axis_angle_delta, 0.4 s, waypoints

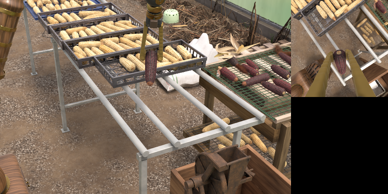R 851 94 1116, 6 23 -97, 88 -46 -5, 55. Camera 63 -1459 1923, 38 77 -51, 90 -44 0

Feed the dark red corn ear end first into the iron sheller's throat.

position: 0.3 -10.2 2.3; rotation: 0.66 -0.33 -0.67 10.3; gripper: 4.6
